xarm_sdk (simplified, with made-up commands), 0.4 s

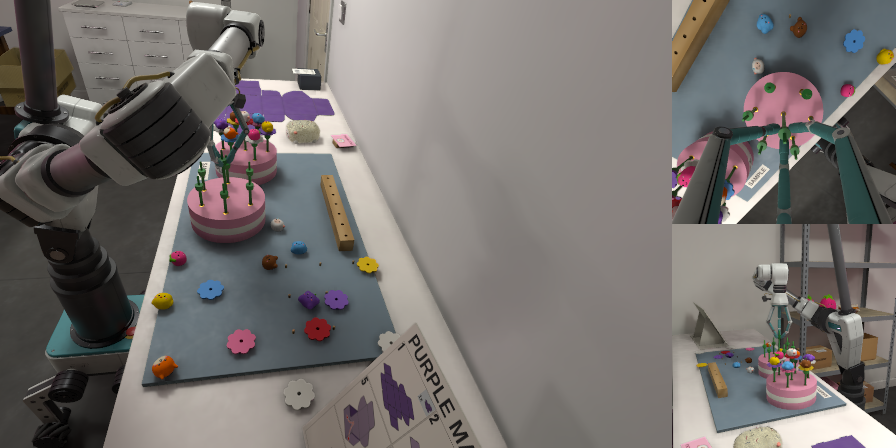R 420 -23 195, 0 0 -100, -98 -17 0, 14, tips 0 -13 199, 12 7 199, -11 7 199. Base. Camera 505 -844 652, 20 76 -62, 98 -17 11
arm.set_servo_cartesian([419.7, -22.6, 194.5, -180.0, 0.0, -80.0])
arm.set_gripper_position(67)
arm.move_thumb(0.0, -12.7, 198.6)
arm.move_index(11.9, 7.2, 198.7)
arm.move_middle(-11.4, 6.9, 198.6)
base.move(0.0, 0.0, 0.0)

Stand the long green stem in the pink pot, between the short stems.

arm.set_servo_cartesian([420.5, -22.1, 182.7, -180.0, 0.1, -80.0])
arm.set_gripper_position(0)
arm.move_thumb(0.0, 0.7, 194.3)
arm.move_index(-9.0, -4.7, 189.7)
arm.move_middle(7.8, -4.6, 190.3)
base.move(-0.1, -0.1, 0.0)
